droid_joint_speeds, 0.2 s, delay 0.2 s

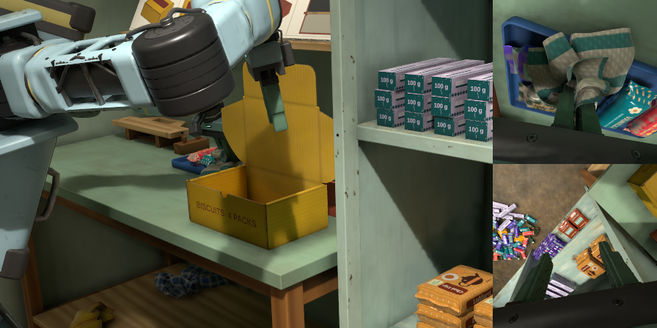R joints 123 67 -81 124 -86 101 -106, 414 -321 284, 16 -7 -98, 30 95 -1, 60. L joints 70 46 -53 96 45 -86 63, 569 331 54, 33 13 -93, -41 91 -2, 5. Torso joints 445. Base. Camera -43 -1343 521, 35 90 -26, 92 -38 -6

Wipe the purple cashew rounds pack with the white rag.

[0.01, -0.01, 0.01, 0.02, 0.01, 0.01, 0.03, 0.46, 0.08, -0.23, -0.04, -0.11, -0.08, -0.08, 0.06, 0.98, 0.000, 0.000, 0.000, 0.00]
